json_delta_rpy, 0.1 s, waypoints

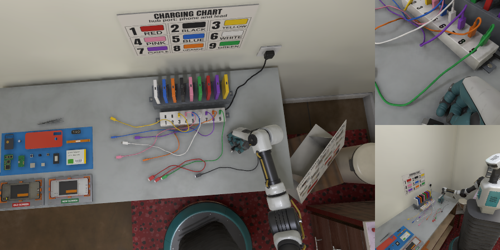R 481 -328 833, -38 43 -82, 92 18 -34, 5, tips 17 33 106, 18 61 108, 7 43 74, -10 40 66, -21 39 59. Base. Camera 465 -107 2091, 15 -7 -99, -44 -90 -1

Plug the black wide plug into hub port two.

{"arm": {"position": {"x": -0.5, "y": -0.4, "z": -6.0}, "rotation": {"roll": -0.1, "pitch": -0.2, "yaw": 0.0}, "thumb": {"thumb_x": 0.7, "thumb_y": 0.4, "thumb_z": 0.6}, "index": {"index_x": 0.1, "index_y": -0.9, "index_z": -0.2}, "middle": {"middle_x": 0.0, "middle_y": 0.1, "middle_z": 0.2}, "ring": {"ring_x": -0.1, "ring_y": 0.0, "ring_z": -0.2}, "little": {"little_x": 0.6, "little_y": 0.0, "little_z": -0.1}}, "base": {"forward": 0.0, "left": 0.4, "turn_left": 0.0}}
